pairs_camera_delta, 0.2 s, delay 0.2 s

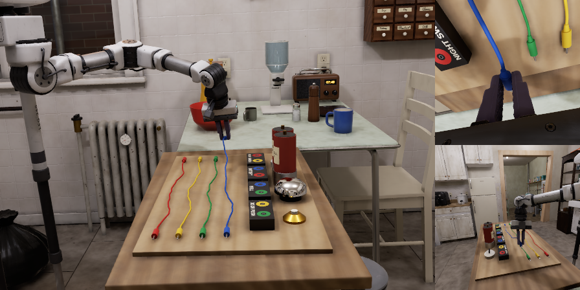R 25 -32 1582, 18 82 54, -98 8 20, 13. Camera 496, -4 -96 -26

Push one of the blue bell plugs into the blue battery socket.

position x=-18 y=-16 z=-79 rotation rx=-26.0 ry=+5.9 rz=-1.3 grip=-13
